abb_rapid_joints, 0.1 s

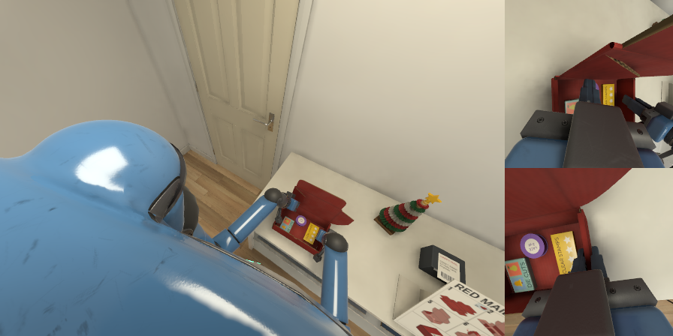R joints -19 -5 96 -6 -69 16, 468 -106 55, 38 2 -92, 7 -100 1, 13. L joints -9 -6 102 19 -60 5, 507 81 118, 52 -37 -77, -12 -92 37, 0. Torso joints 845. Base. Camera 87 44 912, 48 36 -80, 60 -80 0
T_ROB_R: MoveAbsJ [-19.0,-5.4,96.0,-6.3,-69.1,16.0], vmax, fine, tool0;
T_ROB_R: g_MoveTo 13.3;
T_ROB_L: MoveAbsJ [-9.4,-6.4,102.0,18.9,-60.2,4.5], vmax, fine, tool0;
T_ROB_L: g_MoveTo 0.0;
Set_torso [845.1];
Set_base [0.0,0.0,0.0];

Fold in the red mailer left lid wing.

T_ROB_R: MoveAbsJ [-18.8,-5.2,94.9,-6.2,-68.5,15.2], vmax, fine, tool0;
T_ROB_R: g_MoveTo 0.0;
T_ROB_L: MoveAbsJ [-1.4,-9.0,102.1,31.4,-62.7,-7.1], vmax, fine, tool0;
